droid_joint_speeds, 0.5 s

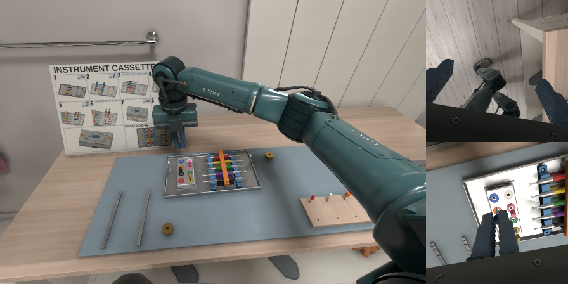R joints 80 18 -74 70 -104 99 64, 553 -93 931, 0 0 -100, -25 -97 0, 7. L joints 114 101 -102 127 -87 102 -101, 287 423 982, 0 1 -100, 79 -62 0, 110. Torso joints 373. Base. Camera 109 -29 1310, 71 -27 -65, -35 -94 0

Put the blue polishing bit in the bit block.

[-0.01, -0.03, -0.01, -0.05, -0.01, -0.03, -0.02, 1.00, 0.00, 0.00, 0.00, 0.00, 0.00, 0.00, 0.00, 0.00, 0.000, 0.000, 0.000, 0.000]
